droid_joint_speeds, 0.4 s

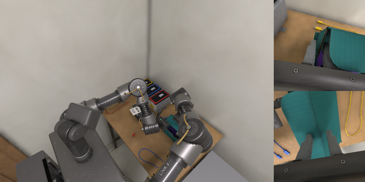R joints 114 -3 -116 69 -70 24 70, 618 -28 176, 14 1 -99, 99 5 14, 31. L joints 108 -10 -133 110 -80 -51 45, 609 68 113, 89 3 -45, 4 -100 1, 16. Torso joints 662. Base. Camera 83 -337 1018, 40 59 -70, 81 -58 -3

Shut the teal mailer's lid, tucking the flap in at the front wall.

[0.00, 0.00, 0.00, 0.00, 0.00, 0.00, 0.00, 0.71, 0.19, -0.20, -0.13, 0.34, -0.18, 0.13, 0.58, 0.85, 0.001, 0.000, 0.000, 0.000]
